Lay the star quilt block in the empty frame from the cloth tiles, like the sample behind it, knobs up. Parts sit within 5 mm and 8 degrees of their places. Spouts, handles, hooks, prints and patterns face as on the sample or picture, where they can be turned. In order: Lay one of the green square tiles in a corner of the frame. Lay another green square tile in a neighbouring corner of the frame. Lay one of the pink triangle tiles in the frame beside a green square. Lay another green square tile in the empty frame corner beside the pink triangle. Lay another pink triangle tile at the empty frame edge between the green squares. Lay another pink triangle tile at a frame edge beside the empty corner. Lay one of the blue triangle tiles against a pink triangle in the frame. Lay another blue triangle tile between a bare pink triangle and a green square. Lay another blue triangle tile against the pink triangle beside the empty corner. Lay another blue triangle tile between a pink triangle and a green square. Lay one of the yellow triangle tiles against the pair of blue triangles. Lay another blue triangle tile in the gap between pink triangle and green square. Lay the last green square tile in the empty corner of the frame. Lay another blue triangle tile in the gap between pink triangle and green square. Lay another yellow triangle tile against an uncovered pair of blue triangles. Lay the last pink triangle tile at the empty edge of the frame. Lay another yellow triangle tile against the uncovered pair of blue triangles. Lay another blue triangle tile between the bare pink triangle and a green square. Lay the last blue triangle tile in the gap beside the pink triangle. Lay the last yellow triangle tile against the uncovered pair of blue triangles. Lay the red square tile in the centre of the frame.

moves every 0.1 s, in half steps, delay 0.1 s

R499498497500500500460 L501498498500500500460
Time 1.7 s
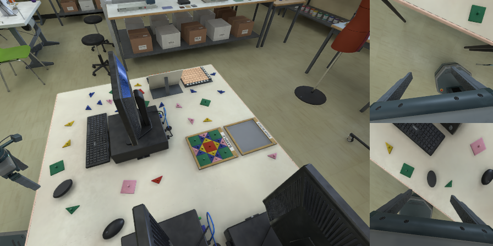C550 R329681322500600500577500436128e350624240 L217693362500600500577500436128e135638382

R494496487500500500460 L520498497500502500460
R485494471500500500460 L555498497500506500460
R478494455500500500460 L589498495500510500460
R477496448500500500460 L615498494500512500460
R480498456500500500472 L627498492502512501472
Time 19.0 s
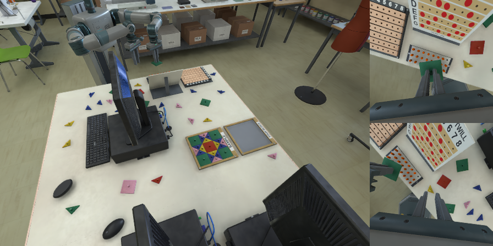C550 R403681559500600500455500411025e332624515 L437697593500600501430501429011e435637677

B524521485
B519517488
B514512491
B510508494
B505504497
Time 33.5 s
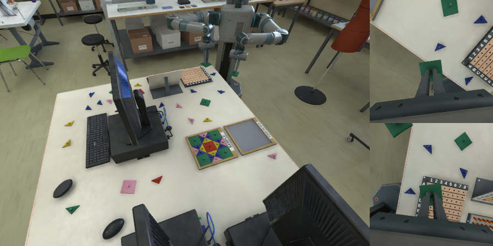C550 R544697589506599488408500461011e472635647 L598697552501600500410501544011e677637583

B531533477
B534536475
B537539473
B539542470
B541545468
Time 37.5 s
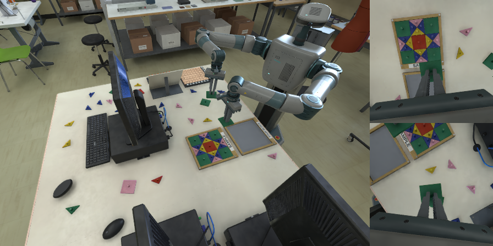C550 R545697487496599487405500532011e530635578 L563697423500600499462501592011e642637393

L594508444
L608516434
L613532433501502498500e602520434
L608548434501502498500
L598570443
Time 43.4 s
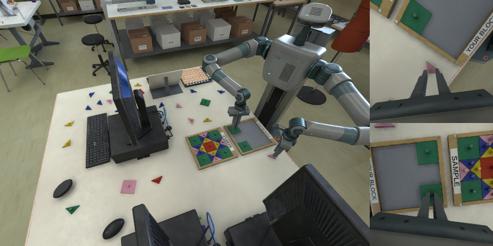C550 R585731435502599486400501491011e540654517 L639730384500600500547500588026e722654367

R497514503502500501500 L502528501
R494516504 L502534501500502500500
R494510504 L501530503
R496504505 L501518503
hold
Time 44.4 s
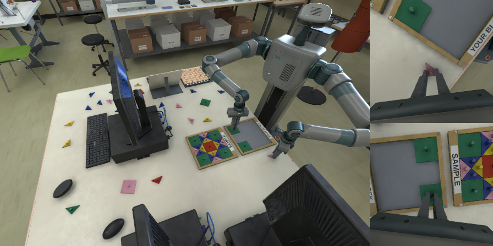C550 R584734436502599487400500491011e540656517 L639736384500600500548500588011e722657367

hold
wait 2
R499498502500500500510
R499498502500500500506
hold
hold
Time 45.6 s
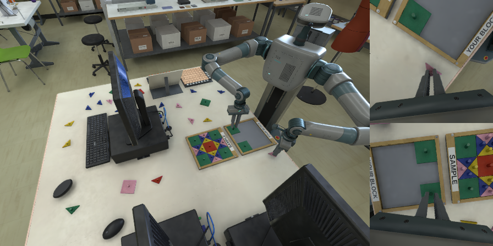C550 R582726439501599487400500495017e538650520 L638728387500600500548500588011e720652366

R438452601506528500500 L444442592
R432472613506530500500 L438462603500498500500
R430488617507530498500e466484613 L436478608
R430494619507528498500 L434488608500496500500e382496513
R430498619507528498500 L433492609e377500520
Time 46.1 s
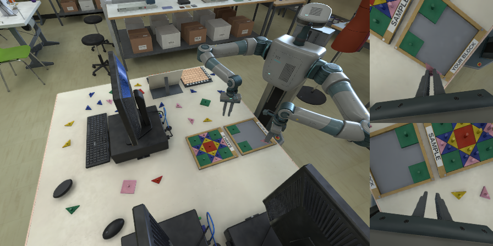C550 R568720461499600491401500516026e531645542 L625720407500600500546500589011e700651367

R431498621507530498500 L435496610e377504526
R431500621507530498500 L435498610500498500500e377508533
R430500619507530498500 L435500610e379508538
R430504619505528498500 L434500608
R431514615505530498500 L436508606502498501500
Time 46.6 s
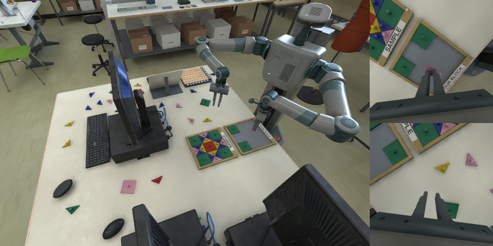C550 R553720486499600495407501537026e528644570 L611720430500600500545500589011e674651374

R434530614505530498500 L440520603
R440542603507530498500 L448534587501496503500
R449548590507528498500 L463548563
R465540566506524500500 L480552537
R482524536 L492546516
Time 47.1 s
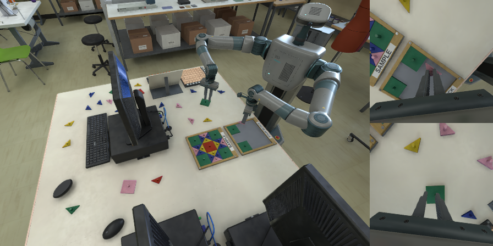C550 R541728507500600499417501555026e532648591 L600727447500600500543500590011e657657383

L500532506
L502516501500500500500
R502498501500500500500
hold
hold
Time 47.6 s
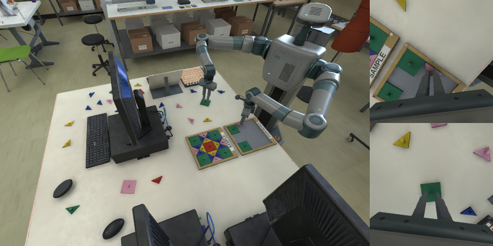C550 R540730508500600500418500557026e532649592 L600732447500600500543500590011e656660384

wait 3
R503498499 L505498498
R503498497
L505500498
hold
L503500499
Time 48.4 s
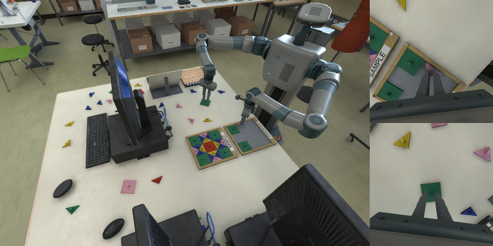C550 R540730508500600500418500557026e532649592 L600732447500600500543500590011e657660383

hold
hold
R504514501 L502502501
R503528503 L501504503500498500500
R503536503500502500500 L501510503
R503530503 L501512503
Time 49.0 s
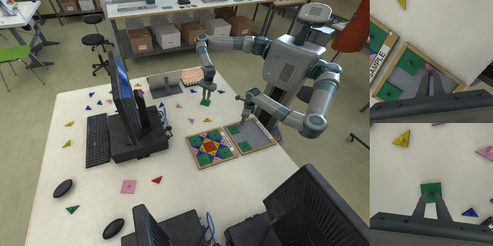C550 R540734508500600500418500558026e532651592 L600733447500600500543500591011e656661384

R502518501 L500512504
L500508504
L500504504
hold
hold
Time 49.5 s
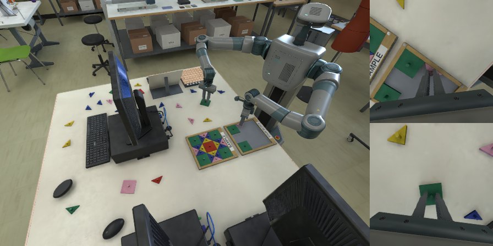C550 R540736509500600500419500558026e532652592 L600735448500600500542500591011e656662384

R502498501500500500480
hold
hold
hold
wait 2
L502500501500500500510
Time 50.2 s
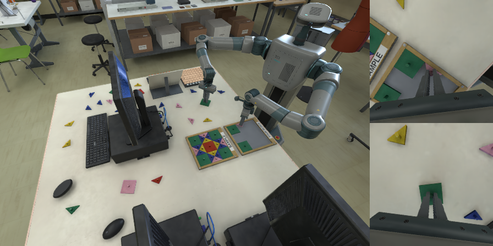C550 R540736509500600500419500558011e532652592 L600735448500600500542500591011e656662384

L502500501500500500506
hold
L503498499
R504484500 L503484499
R505460498500498500500e498478495 L503460497
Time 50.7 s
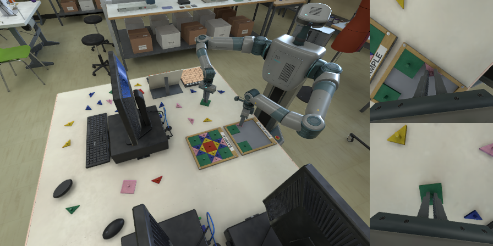C550 R540736509500600500419500558011e532652592 L600735448500600500542500591017e656662384

R520436486500492500500 L509436482e512458485
R544422468502486501500 L520422452e537442469
R571426448502480501500 L531426418500500500509
R590442431502478501500 L539444391
R602462423500478500500 L544466378
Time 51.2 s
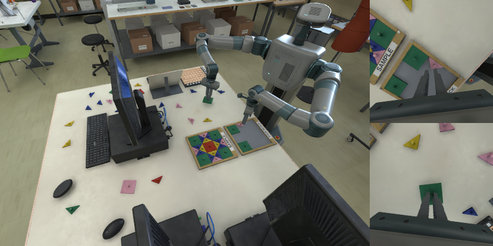C550 R547723503500600500414500551011e530645583 L603722439500600500542500591026e665652378

R607480421500478500500 L546482372
R609488421498476499500e492498375 L547492370
R609494421499476497500e498498369 L548496368500500500500
R611498420499476497500e506498365 L548498368
R609498419501478498500 L548498368
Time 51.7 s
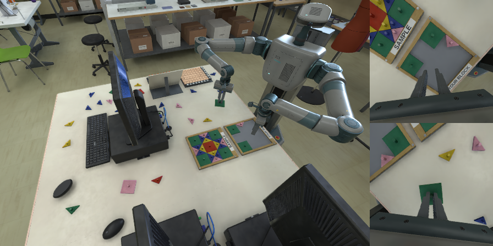C550 R569720486500600500407500536011e529644557 L612719412500600501543499590026e688650369

R609500419500478500500 L548498368
R609498419498478499500 L548498368
R609500421498476499500 L548500368
R609498421498476499500 L547498370e569494494
R607500421498476499500 L547498370e563494496
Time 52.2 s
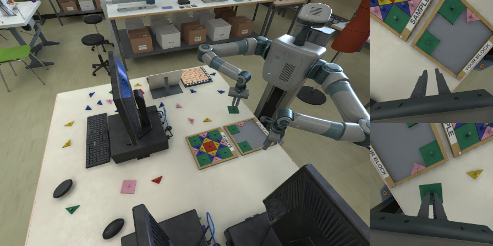C550 R592720469500600501402500520011e535645527 L622719384500600501543499590026e707650366

R607502421498478499500 L547498370e552494498
R604510424498478499500 L547498370e543496499
R600520429498478499500 L545498369e534496500
R582534441498476499500 L544498371
R559546458498476499500 L544496371
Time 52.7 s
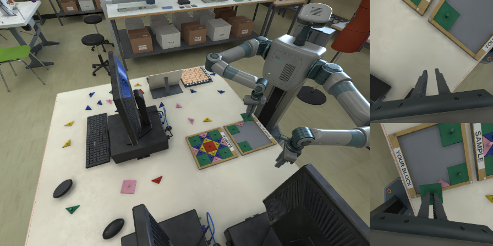C550 R614722452500600500400500503011e548648502 L632719356500600501543499590026e717648366

R534550479498480499500 L541496379
R515546493498486499500 L538496393
R504530500 L528498421
R501516503 L517498455
hold
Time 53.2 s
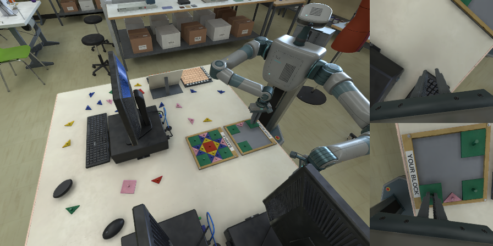C550 R620731448500600500400500492011e552654498 L640719333500600501543499591026e718649366

hold
hold
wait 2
R499498502
R499498504 L498496506
L497496507
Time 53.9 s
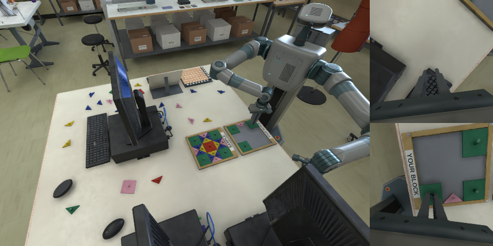C550 R620732448500600500400500492011e552654498 L640719332500600500542500591026e718649366

R499498504
hold
hold
R499502504
R498506506503500499500
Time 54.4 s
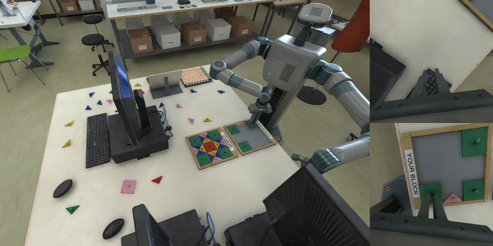C550 R620732448500600500400500492011e552654498 L640719332500600500542500591026e718649366

R498512506
R499514504
R500512504
R502508507
R503504508
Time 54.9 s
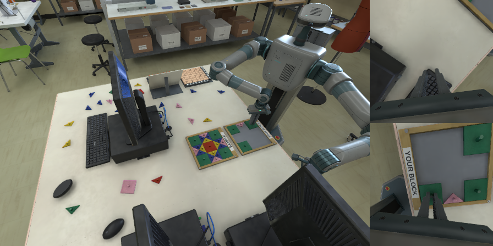C550 R619735449501600501400501492011e552656499 L640719332500600500543500591026e718649366

hold
hold
hold
R501500503500500500510
R501500503500500500506
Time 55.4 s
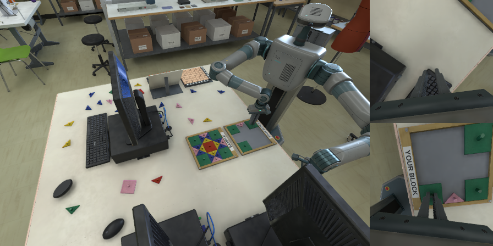C550 R620735449500600501400501492021e552656499 L640719332500600500543500591026e718649366

hold
hold
R499494502
R499474502500504500500
R492448503500508500500
R464428506498516499500
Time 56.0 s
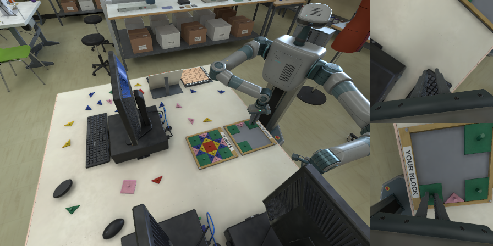C550 R620733449501600501400501493017e551654499 L640719332500600500543500591026e718649366

R430424510500526500509e459446551
R395438512500534500500e450450571
R375458513500538500500e447466585 Le492496499
R367478514500538500500
R362490514499538502500
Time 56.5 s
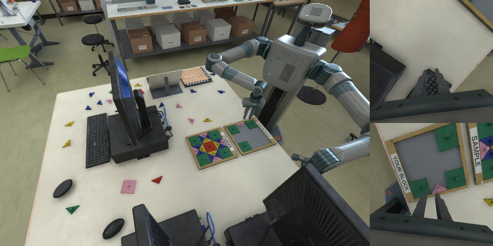C550 R602721451501600501401501514026e541645513 L640719332500600500543500591026e718648366

R362496514499538502500
R362498514499538502500
R360498514499538502500
R360498515499538502500
R360498515499538502500
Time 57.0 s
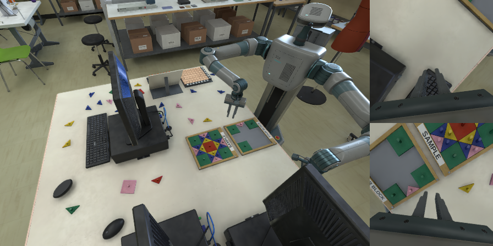C550 R573720453501600500409501540026e534645530 L640719332500600500542500591026e718648366

R360498515499538502500
R360498514499538502500
R362500514499538502500
R362502514499538502500
R362508514499538502500
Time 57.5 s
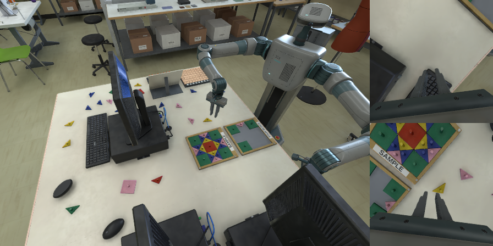C550 R543720455501600500423500564026e531646540 L640719332500600500543500591026e718648366

R364522515499538502500
R371536513499538502500
R388546513499538502500
R408548510499536502500
R444534507499524502500
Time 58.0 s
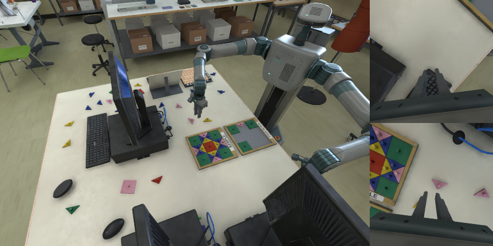C550 R516726458501600500444500583026e531650542 L640719332500600500543500591026e718648366

R473516505
R493504502499504502500e502498490
hold
hold
hold
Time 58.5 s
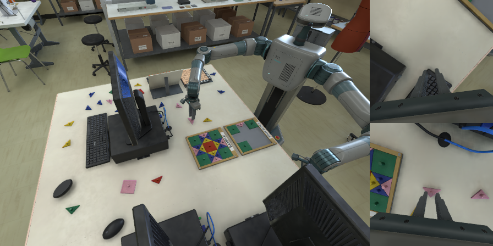C550 R511730458500600500451500587026e531651541 L640719332500600500543500591026e718648366

hold
hold
R501514503
R499528502
R499536502
R499530502
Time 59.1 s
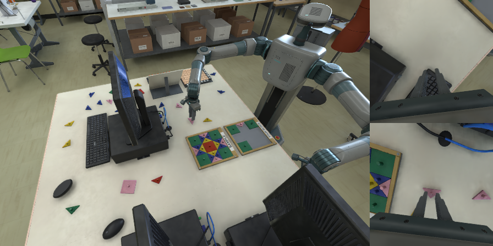C550 R511733458500600500451500587026e531653540 L640719332500600500543500591026e718648366

R501518503
R501508503
hold
hold
R501498503500500500481
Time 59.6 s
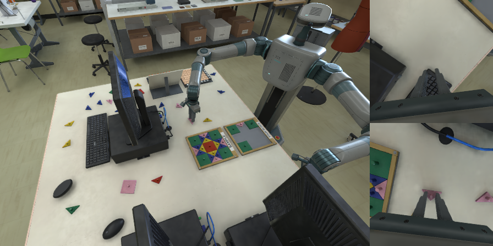C550 R511736458500600500451500587026e531654540 L640719332500600500543500591026e718648366

hold
R501498503
hold
hold
R501498503500500500496
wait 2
R502474501
R510448497500502500500
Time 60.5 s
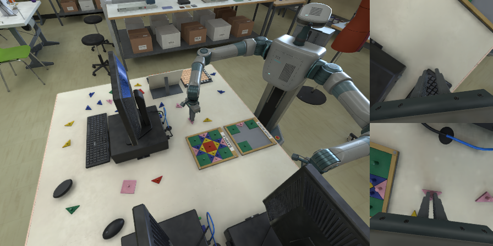C550 R511735458500600500451500587011e531654540 L640719332500600500543500591026e718648366

R532426484
R558422471500504500500
R585436455500506500500
R600452446500506500500
R610472441500506500500
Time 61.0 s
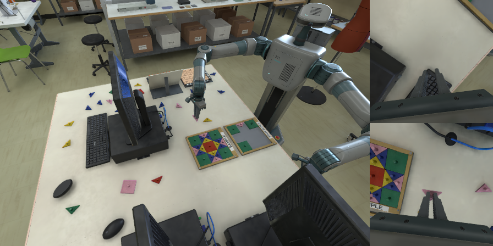C550 R523722451500600500454500589011e532647536 L640719332500600500542500591026e718648366

R612482440500506500500
R614492441500506500500
R614496441501506498500
R614498441499506497500
R612498440498506499500e533498423
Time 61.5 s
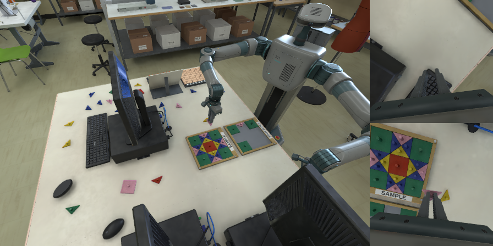C550 R547720438500600501458499591011e537646523 L640719332500600500543500591026e718648366

R612498440498506499500
R615498439500506500500
R615502439500506500500
R614506441500506500500
R609514443498506499500
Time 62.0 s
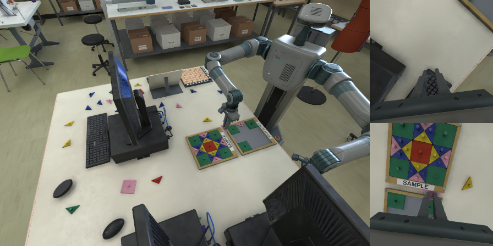C550 R571720425499600501462499592011e546646506 L640719332500600500543500591026e718648366

R601526448498506499500
R577540461498506499500
R550550474
R526548488498504499500
R510538495
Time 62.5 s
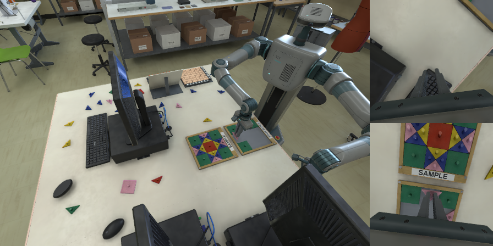C550 R586729417500600501465499594011e554651495 L640719332500600500543500591026e718648366

R502522501
hold
hold
hold
R499502504
R498504506
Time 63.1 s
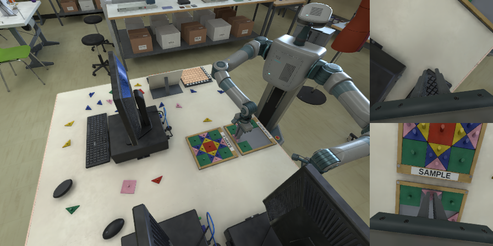C550 R586732416500600500466500594011e554653495 L640719332500600500543500591026e718648366

R498510506
R499512504
R497512501
R497508501
R497504501
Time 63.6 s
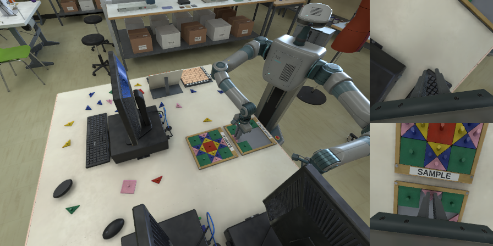C550 R586734417500600500466500594011e554655495 L640719332500600500542500591026e718648366

hold
hold
R499500502500500500510
R499500502500500500506
hold
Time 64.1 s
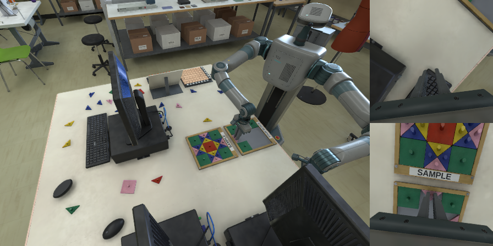C550 R585735417500600500466500594018e554655495 L640719332500600500542500591026e718648366

hold
R501492503
R500472504
R495448509
R471428525
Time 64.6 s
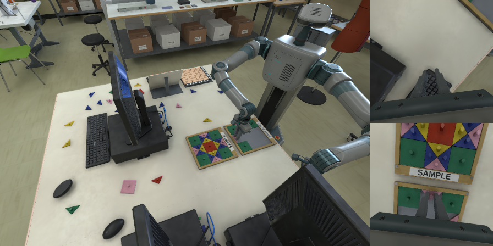C550 R585732417500600500466500594017e554653495 L640719332500600500543500591026e718648366

R446424546500500500509
R420440566500498500500
R406458578
R397480585
R397490587500498500500
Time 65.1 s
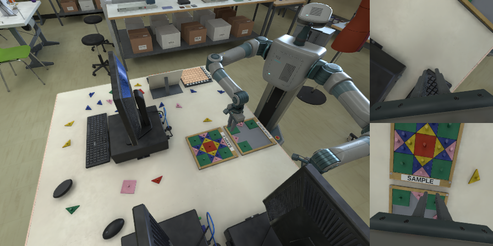C550 R569720429500600500465500594026e543646510 L639719332500600500543500591026e718648366

R394496588
R395496586
R394498588
R394498588502498501500e468494591
R394500588
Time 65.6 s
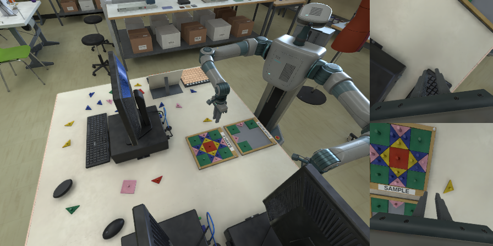C550 R547720447500600500464500593026e533646531 L640719332500600500543500591026e718648366

R395498586
R397498587500498500500
R395498586
R394498588
R394498588
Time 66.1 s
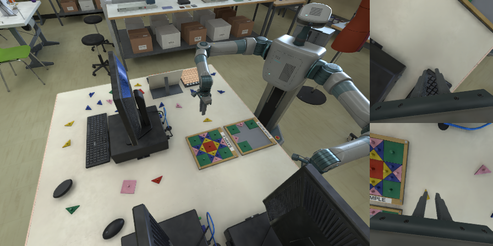C550 R525720465500600500463500593026e529645550 L640719332500600500543500591026e718648366

R396498589
R397500587500498500500
R395502586e497498552
R395508586
R397520585501498503500
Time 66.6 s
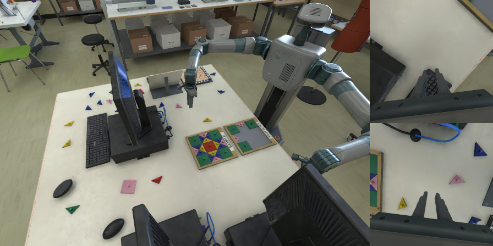C550 R502720483501600500462501592026e528645564 L639719332500600500543500591026e718648366

R403536581
R416546571
R429546559
R455534539
hold
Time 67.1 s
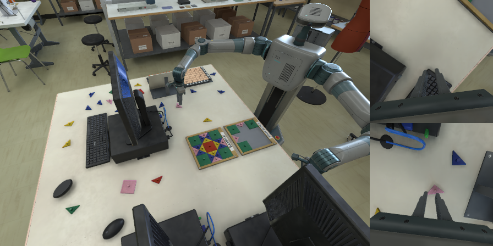C550 R485729497500600500461500592026e529650569 L639719332500600500542500591026e718648366

hold
hold
hold
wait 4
R503498499
hold
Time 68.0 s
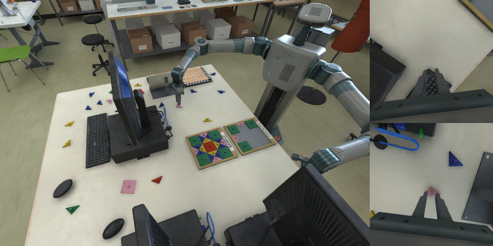C550 R484730497500600500461500592026e529650570 L639719332500600500543500591026e718648366

R502498501
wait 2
R501514503500498500500
R499528504
R499536504501498498500
R499530504
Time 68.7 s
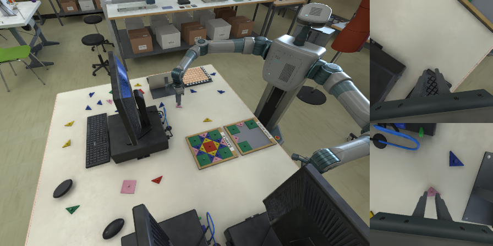C550 R484733497500600500461500592026e529652569 L640719332500600500543500591026e718648366

R502518501
R502508501
hold
hold
R502498501499500502481
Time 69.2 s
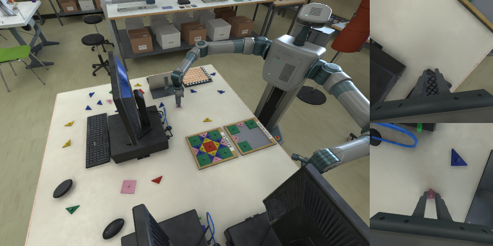C550 R484736497501600501460500592026e529653568 L639719332500600500543500591026e718648366

hold
R501498503
hold
R501498503498500499496
hold
